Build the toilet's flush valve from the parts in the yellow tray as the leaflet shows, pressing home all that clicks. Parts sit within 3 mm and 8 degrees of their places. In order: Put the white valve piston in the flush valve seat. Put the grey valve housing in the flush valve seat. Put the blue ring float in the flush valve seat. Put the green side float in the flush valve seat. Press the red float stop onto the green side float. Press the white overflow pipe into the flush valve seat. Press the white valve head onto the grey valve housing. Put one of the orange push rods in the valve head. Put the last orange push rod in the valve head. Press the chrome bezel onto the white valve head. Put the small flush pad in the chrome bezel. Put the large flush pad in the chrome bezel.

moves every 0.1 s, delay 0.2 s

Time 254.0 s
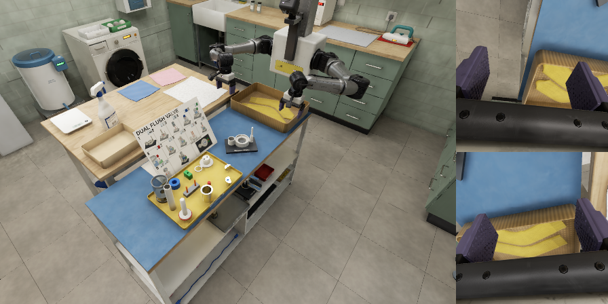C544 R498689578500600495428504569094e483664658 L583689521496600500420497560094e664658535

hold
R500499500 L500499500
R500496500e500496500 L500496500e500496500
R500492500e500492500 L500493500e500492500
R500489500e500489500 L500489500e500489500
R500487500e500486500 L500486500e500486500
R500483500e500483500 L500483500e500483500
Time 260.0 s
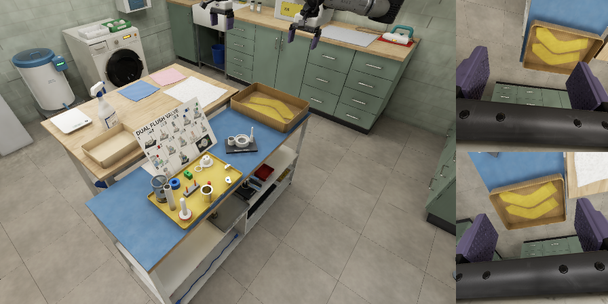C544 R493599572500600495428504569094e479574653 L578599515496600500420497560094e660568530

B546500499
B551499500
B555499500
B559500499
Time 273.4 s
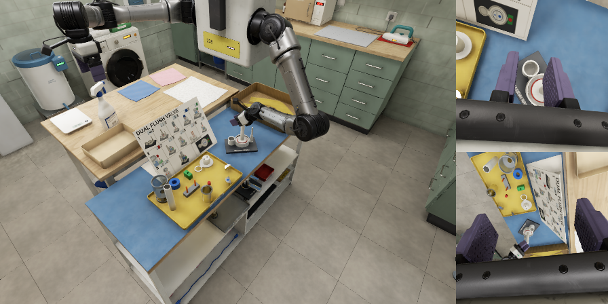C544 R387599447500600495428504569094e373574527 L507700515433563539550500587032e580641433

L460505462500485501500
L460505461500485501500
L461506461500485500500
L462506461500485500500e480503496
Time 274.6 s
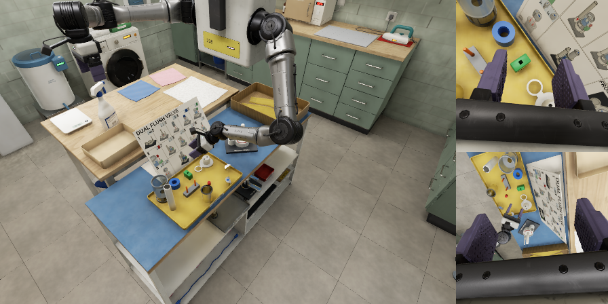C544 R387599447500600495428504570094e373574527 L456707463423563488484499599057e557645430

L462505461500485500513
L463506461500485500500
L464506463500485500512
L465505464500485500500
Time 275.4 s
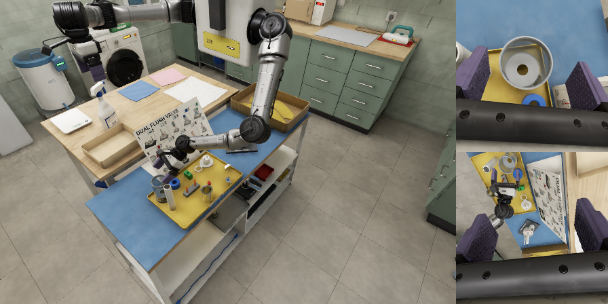C544 R387599447500600495428504569094e373574527 L425712431435563457444499583093e529649436

hold
hold
hold
L500509500
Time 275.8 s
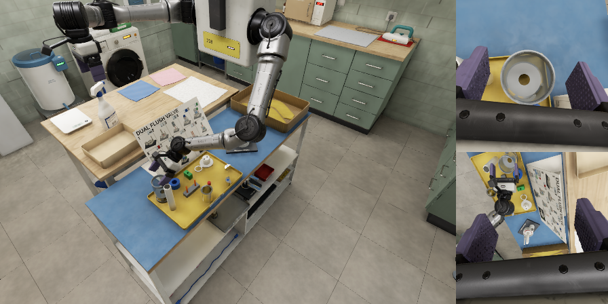C544 R387599447500600495428504569094e373574527 L423712429437563454441500581093e525649437

L501519500
L501523501
L500522501
L500518500
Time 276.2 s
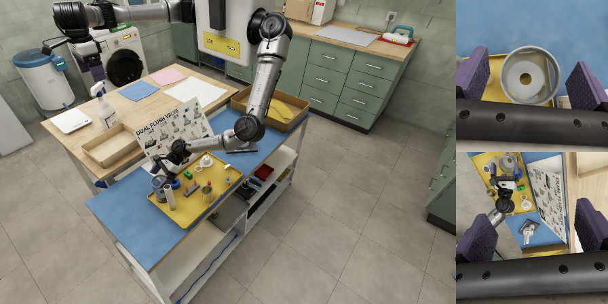C544 R387599447500600495428504569094e373574527 L423717429437563454441500581093e524650439

L500512501
L500506500
hold
hold
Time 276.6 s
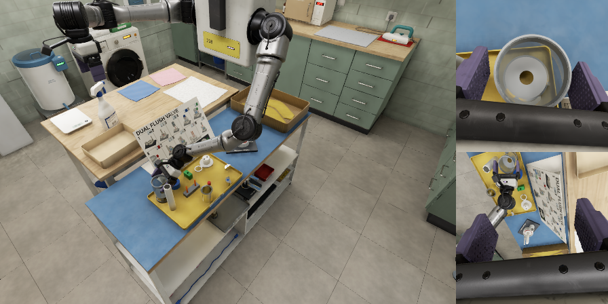C544 R387599447500600495428504570094e373574527 L423724429437563454441500581093e521653443

L500500500500500500460
L500500500500500500460
L500500500500500500460
hold
L500500500500500500460
L500500500500500500460
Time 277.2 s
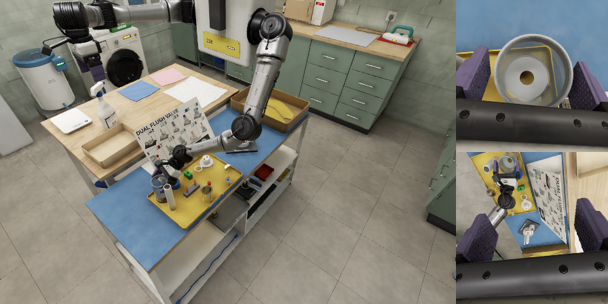C544 R387599447500600495428504569094e373574527 L423724429437563454441500581087e521653444

L500500500500500500490
L500500500500500500490
L500498500500500500490
L500491501
L501481502500501500500
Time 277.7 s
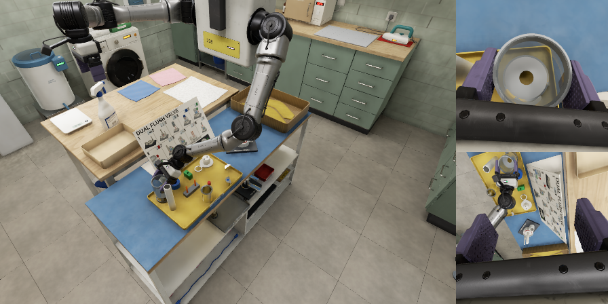C544 R387599447500600495428504569094e373574527 L423724429437563454441500581075e521653444

L505471509500502500500
L509464519500503500500
L514468532500505500500
L519475541500507500500
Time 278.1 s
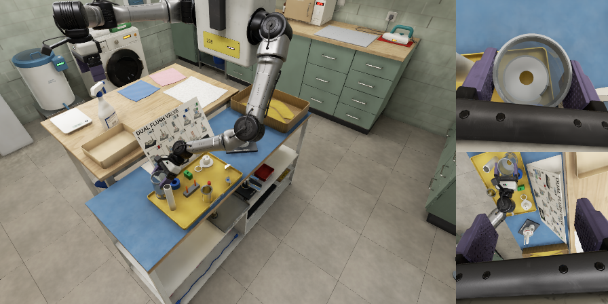C544 R387599447500600495428504570094e373574527 L424717431437563455442500582075e525651439

L524481545500508501500
L526483546500508501500
L528484544500507500500
L530485543500507500500
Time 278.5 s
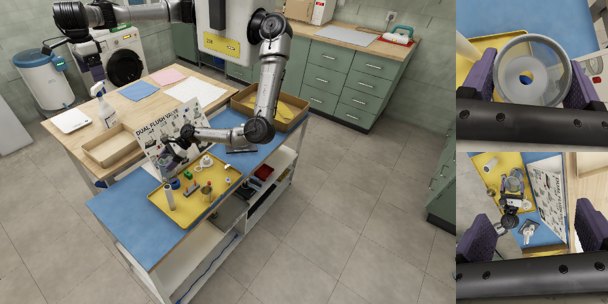C544 R387599447500600495428504569094e373574527 L432705447433563461450500587075e534650435

L533486541500507500500
L535486540500507500500
L536486539500506500500
L538487537500506500500
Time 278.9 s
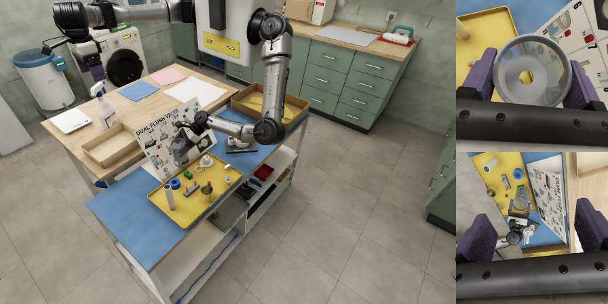C544 R387599447500600495428504569094e373574527 L445698466429563469460500592075e544652436

L540488535500505500500
L541489534500505500500e524502506
L541489534501505500500e523502507
L541489533500505500500
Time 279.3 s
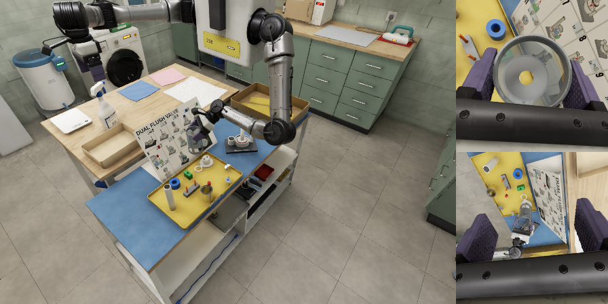C544 R387599447500600495428504569094e373574527 L461692482426563475468501595075e555653439

L542489532500505500500
L543489531500505500500
L543490530500505500500
L543490530500504501500
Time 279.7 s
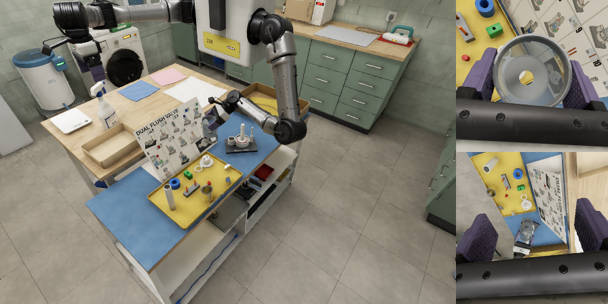C544 R387599447500600495428504569094e373574527 L480687497425563481476500597075e566654443

L544490530500504500500e528498513
L545491529500504500500e527496512
L545494528500504500500
L543500528500504500500
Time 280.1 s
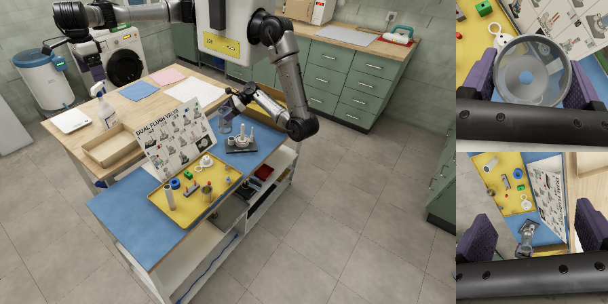C544 R387599447500600495428504569094e373574527 L499682511424563486482500598075e579654449

L535515524500504500500
L525529517500503500500
L513530509e500502502
L505523503
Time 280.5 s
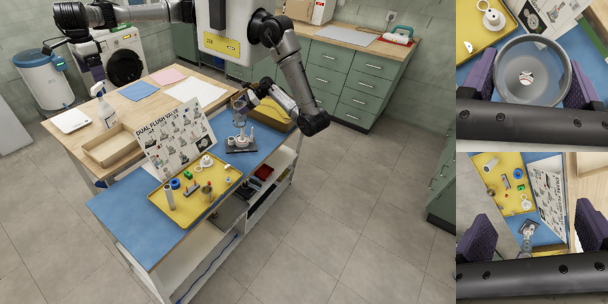C544 R387599447500600495428504569094e373574527 L517683523423563490488501599075e590652454

L500513500
hold
hold
hold
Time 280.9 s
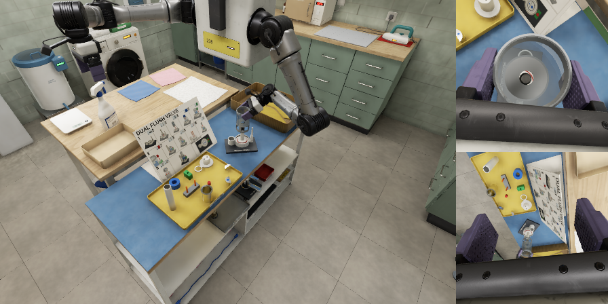C544 R387599447500600495428504570094e373574527 L520693525422563491489500599075e589653455

L500503500
L500507501
L500511501
L500514500
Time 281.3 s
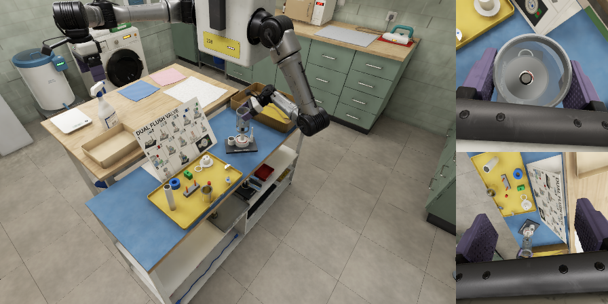C544 R387599447500600495428504569094e373574527 L521694525423563491489501599075e589653455

L500520500
L500525500
L500527500
L501526500e491505502
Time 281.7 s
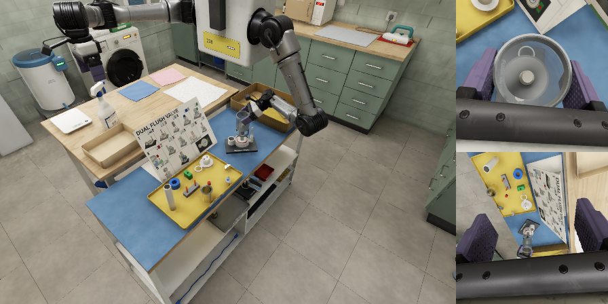C544 R387599447500600495428504569094e373574527 L520702525422563491489501599075e588654456

L501519500
L500512500
L500509500
L500509500
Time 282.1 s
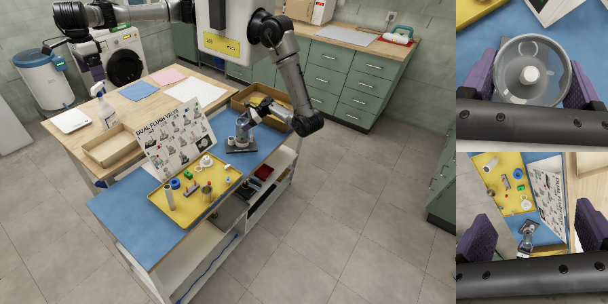C544 R387599447500600495428504569094e373574527 L520712525422563491489500599075e585656457

L500509500
L500509500
L500510500
hold
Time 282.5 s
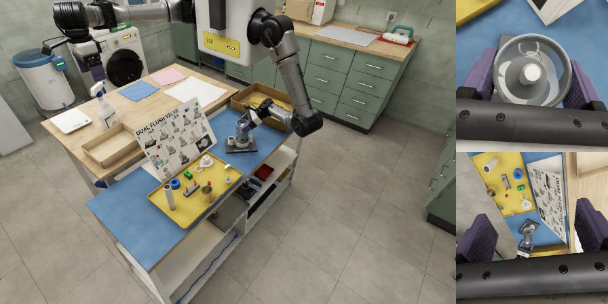C544 R387599447500600495428504569094e373574527 L521714525422562491489501599075e584656458

hold
L500506500
L500503500
L500500500
L500498500
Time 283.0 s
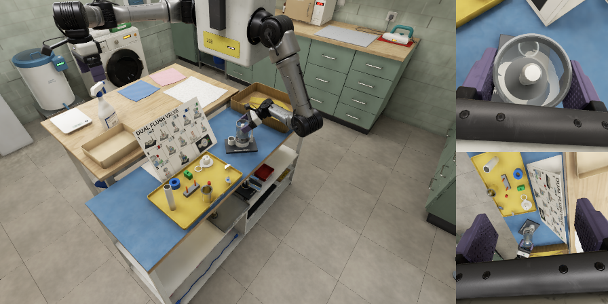C544 R387599447500600495428504569094e373574527 L521715525422562491489500599075e585657458

L500497500
hold
hold
L500498500
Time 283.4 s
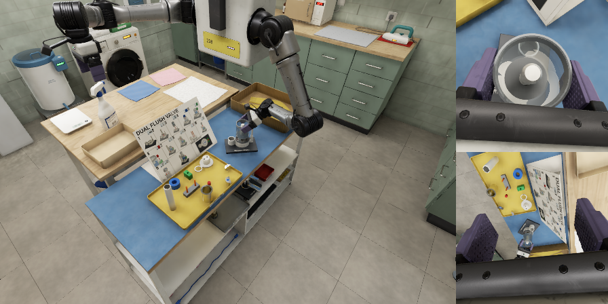C544 R387599447500600495428504569094e373574527 L521715525422562491489500599075e585657458

L500499500500500499511
L500500500
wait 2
L501499500
L501489500
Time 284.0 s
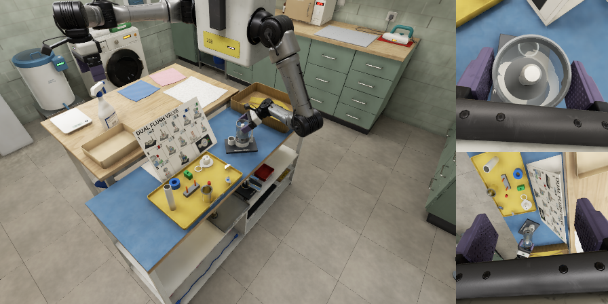C544 R387599447500600495428504569094e373574527 L520714525422563491489500599086e585656458

L500477499
L495467495e504493489
L488464489e500493486
L476479479e493495483
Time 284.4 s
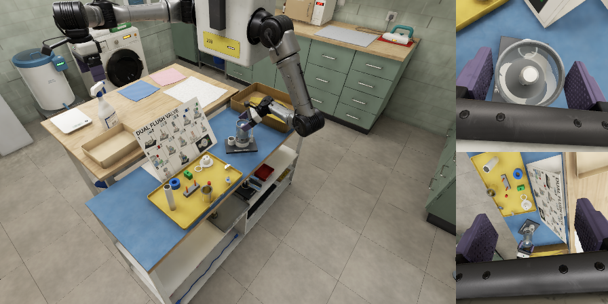C544 R387599447500600495428504569094e373574527 L520709525423563491489500599086e586655457

L466499471500499501497e485497482
L461511467500498501500e479499482
L461515467500498500500e477499483
L462517467500498500500e477499484
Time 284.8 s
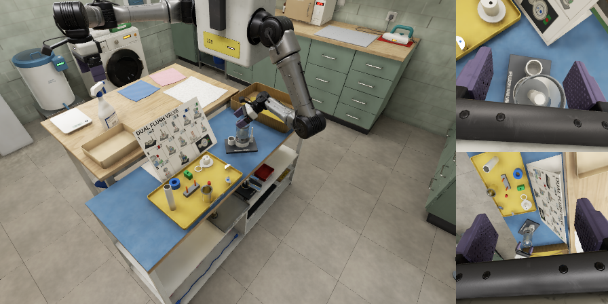C544 R387599447500600495428504569094e373574527 L511701517423563491489500599086e583653450

L462517467500498500495
L462517467
L463517467500499500500
L463517467500498500500
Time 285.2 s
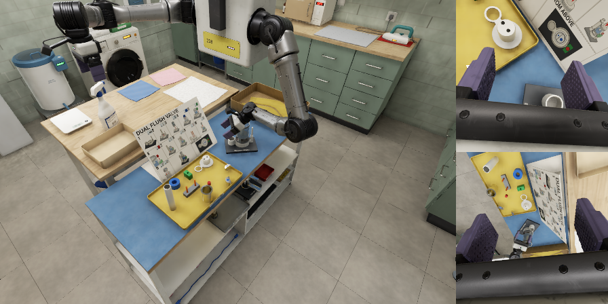C544 R387599447500600495428504569094e373574527 L494708502423563489486500599080e573653443

L462516468
L462516468500499499500e472497490
L463516467500498499496e471497491
L463516467500498500500e473499494
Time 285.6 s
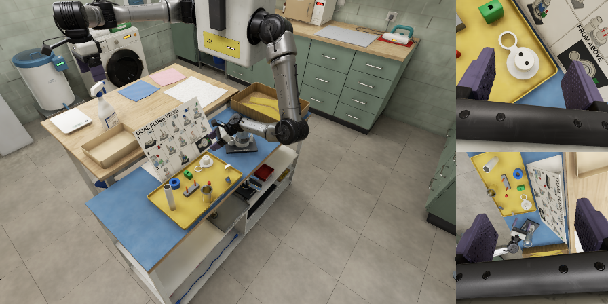C544 R387599447500600495428504569094e373574527 L478715488423563487483500599080e563652439

L463517467500498500495e473500496
L463517467
L462516467500499500500
L463517468500498500500
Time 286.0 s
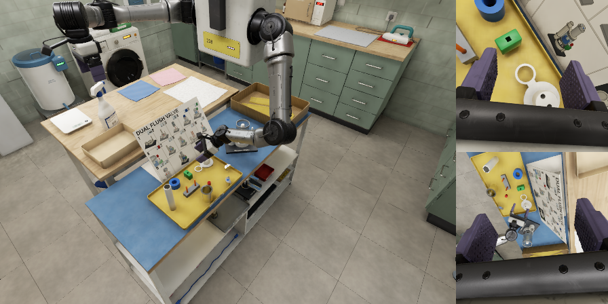C544 R387599447500600495428504569094e373574527 L461723473424563485481500598075e551652436

L463516468500498500497
L464516469
L466515470500499500500
L474512477500498500500
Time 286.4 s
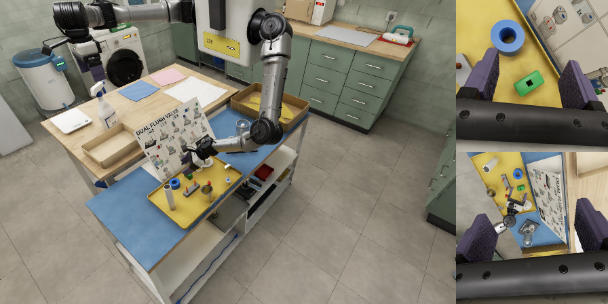C544 R387599447500600495428504569094e373574527 L444730458424563483479500598072e538652437

L482508484
L491504492
hold
hold
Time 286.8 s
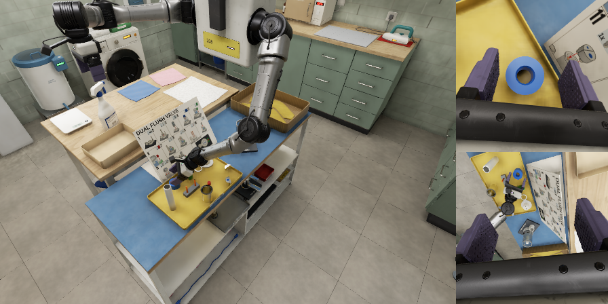C544 R387599447500600495428504570094e373574527 L432735448424562482477500597072e528653441

L501500500
L500502500
L500508500
L500514501
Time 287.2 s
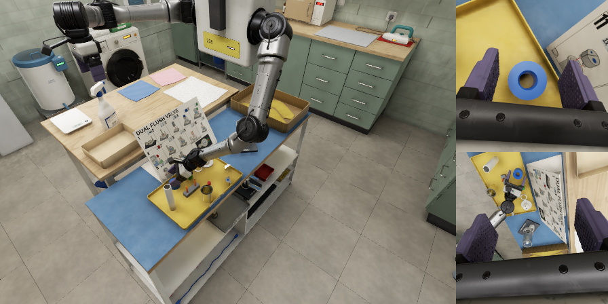C544 R387599447500600495428504569094e373574527 L432736447424563482477500597072e527653441

L501514501
L501511500
L500506500
L500502500
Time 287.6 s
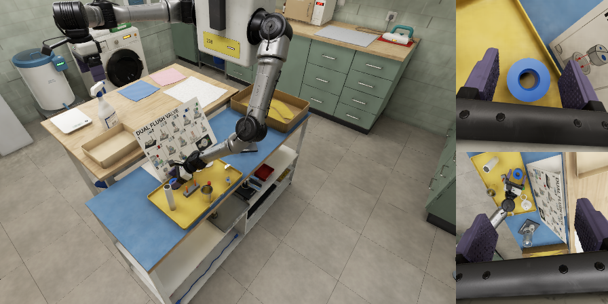C544 R387599447500600495428504569094e373574527 L432740447424563482477500597072e526656446

hold
L500500499500500500460
L500500500500500500460
L500500500500500500460
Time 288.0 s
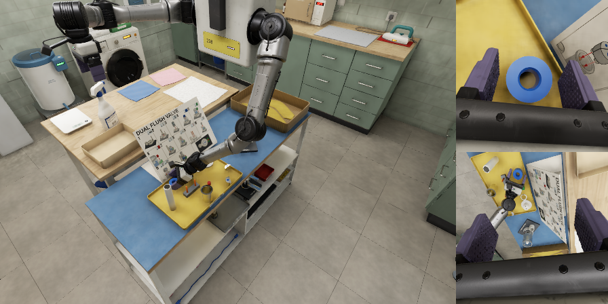C544 R387599447500600495428504569094e373574527 L432742447424563482477500597072e526657447

hold
L500500500500500500460
L500500500500500500460
L500498500500500500490
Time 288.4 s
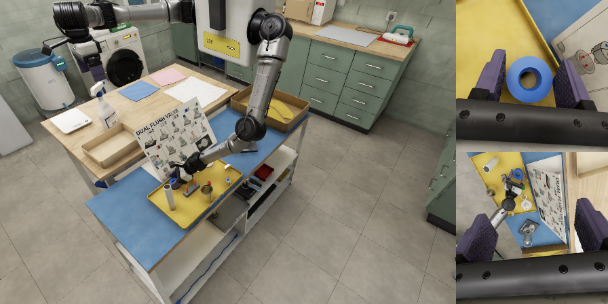C544 R387599447500600495428504569094e373574527 L432742447424563482477500597054e526657447

L500491500500500500490
L502481501500500500490
L509471507
L517466514500499500500
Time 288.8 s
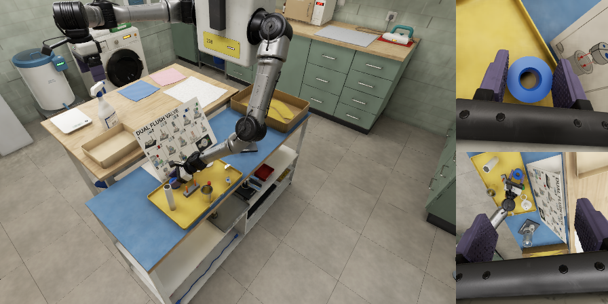C544 R387599447500600495428504569094e373574527 L432740447424563482477500597052e526656446

L527470523
L534476530500499500500
L538480534500498500500e529499494
L538482535
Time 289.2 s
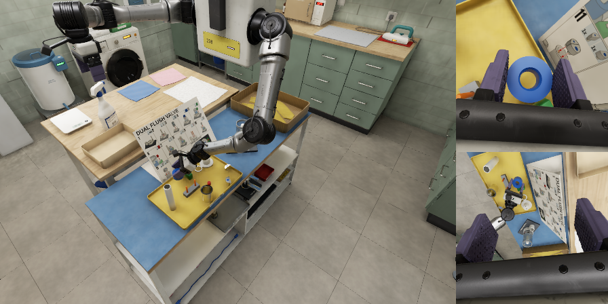C544 R387599447500600495428504569094e373574527 L439727453424563481476500597052e534650435

L538483534500499500500
L539483534500498500500
L539483534
L538483535500498501500
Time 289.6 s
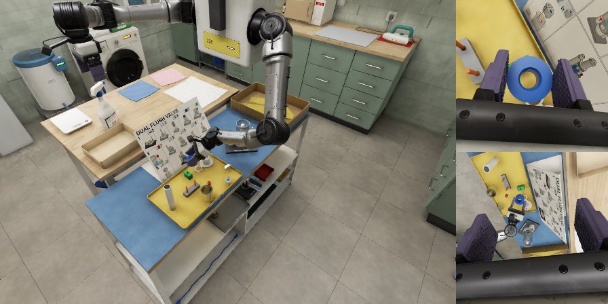C544 R387599447500600495428504569094e373574527 L456719468425563479473500596052e547650434

L538483534
L538483535500498501500e523505511
L539483534500498500500
L538482534
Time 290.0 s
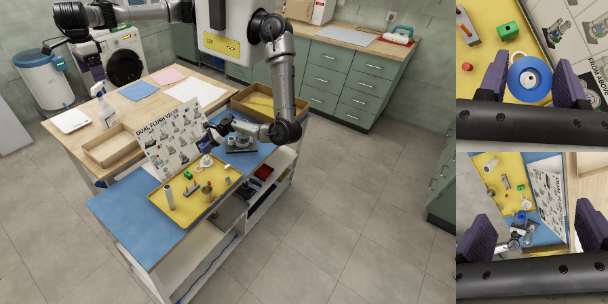C544 R387599447500600495428504569094e373574527 L473711483426563477471500596052e559652438

L539482534500498500500
L539483534
L538483534500498501500
L538483533e521505521
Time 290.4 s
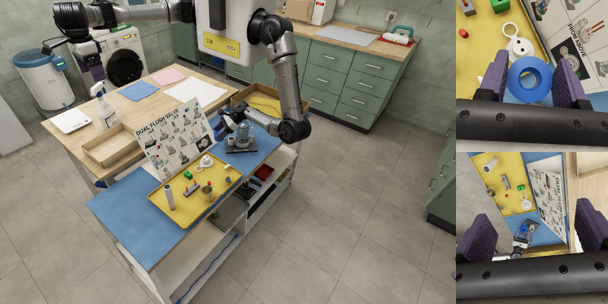C544 R387599447500600495428504569094e373574527 L490703498426563476469500595052e570654444

L538483533500498500500e520504522
L537484533e520504524
L535493532500499500500e518504524
L531504527500499500500e514503521
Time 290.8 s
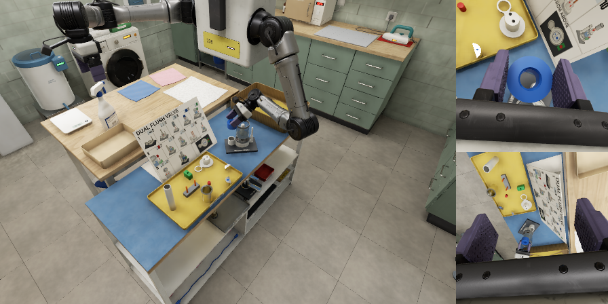C544 R387599447500600495428504569094e373574527 L507695513427563474466500594052e580657454

L519513516500499500500
L507517506
L501512501
hold
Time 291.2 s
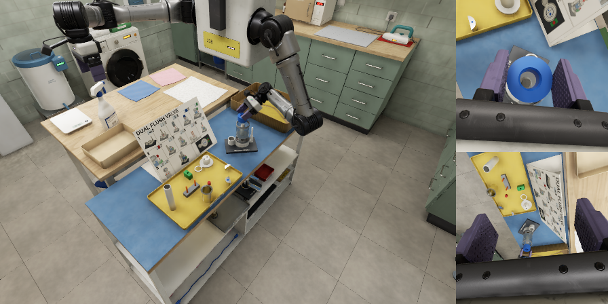C544 R387599447500600495428504569094e373574527 L519696524427563472464500593052e586658462

hold
hold
L499505500
L499509500
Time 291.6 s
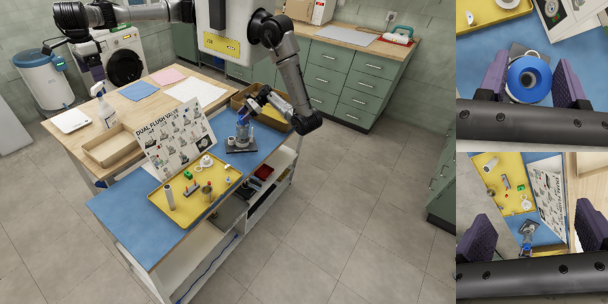C544 R387599447500600495428504569094e373574527 L520699524427563472464500593052e586658463

L499510500
L500509500
L500508500
L500508500
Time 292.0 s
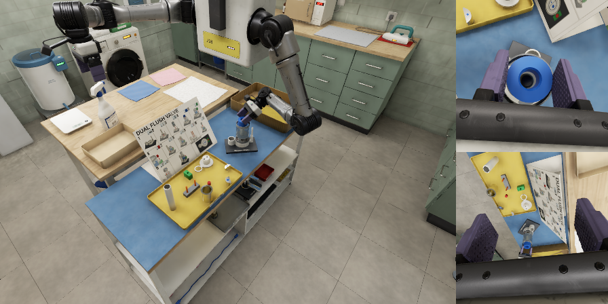C544 R387599447500600495428504569094e373574527 L519702524427563472464500593052e585659463

hold
hold
hold
L501500500500500500512
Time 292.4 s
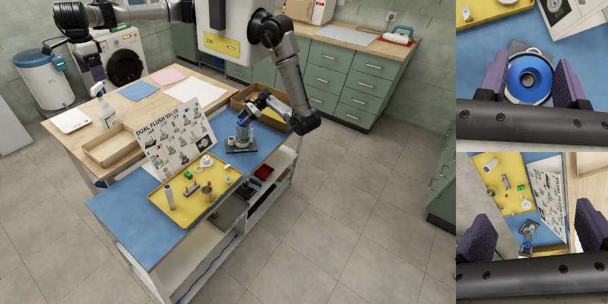C544 R387599447500600495428504569094e373574527 L519705524427563472464500593052e585659464

hold
hold
hold
hold
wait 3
